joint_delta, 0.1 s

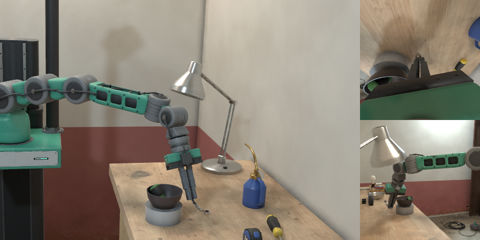R joints -55 73 -4 34 21 52 -148, 569 585 60, 39 18 -90, -10 98 15, 6. Torso joints 511. Camera 2044 152 678, -94 24 -23, 24 97 5

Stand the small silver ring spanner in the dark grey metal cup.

R517451509521469505649494
